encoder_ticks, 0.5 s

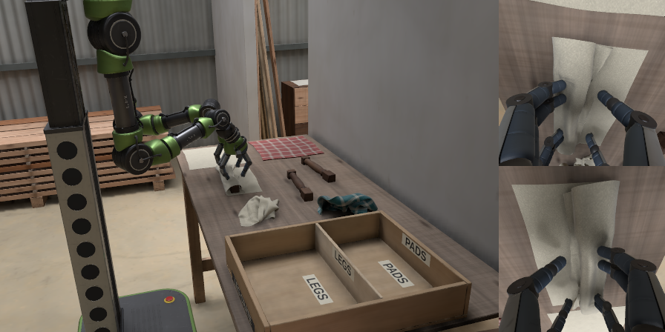R joints -26 -5 110 -12 -69 -152, 449 -45 45, -5 10 -99, -100 -1 5, 46, tips 0 -32 146, 12 31 147, -12 31 147. L joints -23 -6 111 -10 -68 -155, 454 69 44, -5 -10 -99, 100 0 -5, 46, tips 0 32 146, 12 -31 146, -12 -30 147. Torso joints 704. Base. Camera 113 -1650 685, 22 91 -35, 97 -25 -4
1750,1990,3300,1916,1260,323,46,0,-32,146,12,31,147,-12,31,147,1792,1980,3307,1934,1271,288,46,0,32,146,12,-31,146,-12,-30,147,704,0,0,2048

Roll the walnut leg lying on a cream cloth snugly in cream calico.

1737,1969,3315,1889,1289,345,46,0,-32,146,12,30,147,-12,31,147,1781,1959,3321,1911,1303,308,46,0,32,146,12,-31,146,-12,-30,147,704,0,0,2048
